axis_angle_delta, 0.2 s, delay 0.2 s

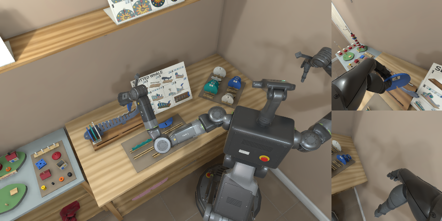R 406 -156 457, 0 0 -100, 100 0 0, 96, tips 15 -12 123, 21 106 124, 4 106 125, -13 107 122, -28 104 102. L 7 770 311, 38 15 -91, 35 -94 -1, 1, tips 15 -37 124, 24 -53 126, 6 -54 125, -10 -42 56, -22 -42 51. Base. Camera -738 172 1360, 56 26 -79, 37 -93 -4

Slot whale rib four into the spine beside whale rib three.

right position: 0.0 0.0 0.0; rotation: -0.07 1.00 -0.03 0.1; thumb: 0.0 0.0 0.0
left position: -9.3 9.3 0.4; rotation: 0.05 0.02 1.00 19.9; gripper: 0.0; thumb: 0.1 -1.4 -0.5; index: -0.2 0.8 -0.3; middle: -0.1 0.6 -0.2; ring: 0.0 0.0 0.0; little: 0.0 0.0 0.0
base: 0.0 0.0 0.0
